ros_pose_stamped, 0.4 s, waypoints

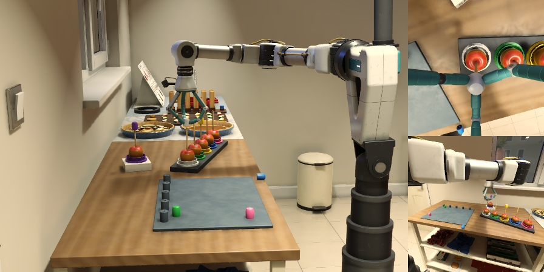R 573 -410 956, 0 0 -100, -77 -64 0, 19, tips 0 -16 166, 14 8 167, -13 8 167. Base. Camera 571 1597 1379, -3 -98 -22, -100 3 -1
pose: {position: {x: 0.5735, y: -0.4103, z: 0.9559}, orientation: {x: -0.907, y: 0.422, z: 0.000, w: 0.001}}
gripper: {position: 0.0186}
thumb: {thumb_x: 0.0000, thumb_y: -0.0160, thumb_z: 0.1664}
index: {index_x: 0.0139, index_y: 0.0080, index_z: 0.1671}
middle: {middle_x: -0.0131, middle_y: 0.0076, middle_z: 0.1674}
base: {forward: 0.0000, left: 0.0000, turn_left: 0.000}

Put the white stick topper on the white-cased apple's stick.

pose: {position: {x: 0.5735, y: -0.4103, z: 0.9279}, orientation: {x: -0.907, y: 0.422, z: 0.000, w: 0.001}}
gripper: {position: 0.0040}
thumb: {thumb_x: 0.0000, thumb_y: -0.0087, thumb_z: 0.1628}
index: {index_x: 0.0049, index_y: 0.0022, index_z: 0.1624}
middle: {middle_x: -0.0043, middle_y: 0.0026, middle_z: 0.1633}
base: {forward: -0.0001, left: 0.0003, turn_left: 0.000}
